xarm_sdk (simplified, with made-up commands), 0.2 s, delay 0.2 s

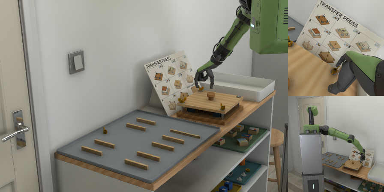R 132 -711 102, 0 10 -100, 80 -59 -6, 42, tips 15 8 124, 16 86 125, 7 43 74, -10 40 66. Base. Camera 631 1408 766, -8 -95 -31, -100 9 -2
arm.set_servo_cartesian([131.6, -710.8, 102.1, -176.8, -4.7, 53.4])
arm.set_gripper_position(370)
arm.move_thumb(15.0, 8.1, 124.5)
arm.move_index(16.0, 86.3, 125.3)
arm.move_middle(6.5, 43.5, 73.7)
arm.move_ring(-10.2, 40.4, 66.3)
base.move(0.0, 0.0, 0.0)

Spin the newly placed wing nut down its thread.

arm.set_servo_cartesian([109.5, -715.9, 103.1, -175.1, -3.0, 53.0])
arm.set_gripper_position(378)
arm.move_thumb(14.9, 8.2, 124.5)
arm.move_index(14.0, 88.1, 125.4)
arm.move_middle(6.5, 43.9, 73.4)
arm.move_ring(-9.5, 40.4, 66.0)
